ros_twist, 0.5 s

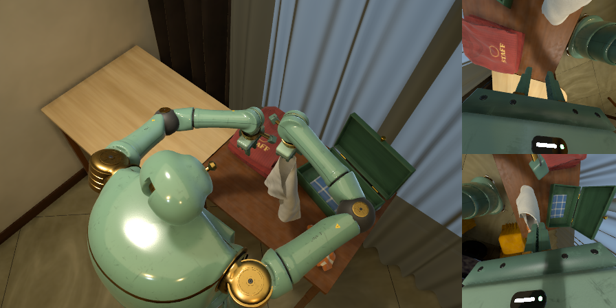R 480 -83 577, 24 1 -97, 97 -1 24, 2. L 509 94 399, 9 0 -100, -100 0 -9, 29. Base. Camera -177 -323 1615, 43 32 -84, 62 -79 2

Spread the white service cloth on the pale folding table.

right_twist: {linear: {x: 0.000, y: 0.001, z: 0.000}, angular: {x: 0.00, y: 0.00, z: 0.00}}
right_gripper: {position: 0.000}
left_twist: {linear: {x: 0.000, y: 0.000, z: 0.000}, angular: {x: 0.00, y: 0.00, z: 0.00}}
left_gripper: {position: 0.029}
cmd_vel: {linear: {x: -0.078, y: 0.159}, angular: {z: -0.027}}
